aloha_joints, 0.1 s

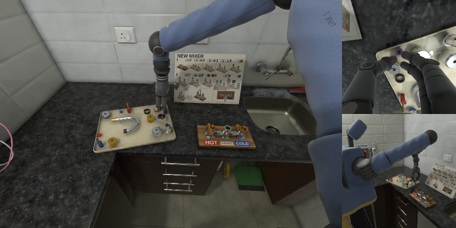R joints 114 17 -125 99 -59 19 6, 781 -33 61, 0 0 -100, -96 28 0, 7, tips 0 -16 177, 15 14 178, -15 14 178. Torso joints 660. Base. Head -6 44. Camera 139 -12 619, 71 -7 -70, -10 -99 0
[1.996, 0.294, -2.185, 1.724, -1.032, 0.328, 0.107, 0.05, 0.000, -0.016, 0.177, 0.015, 0.014, 0.178, -0.015, 0.014, 0.178, 0.660, 0.000, 0.000, 0.000, -0.102, 0.766]

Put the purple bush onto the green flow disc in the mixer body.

[1.988, 0.298, -2.187, 1.730, -1.029, 0.317, 0.108, 0.05, 0.000, -0.016, 0.177, 0.015, 0.014, 0.178, -0.015, 0.013, 0.178, 0.660, 0.000, 0.000, 0.000, -0.100, 0.766]
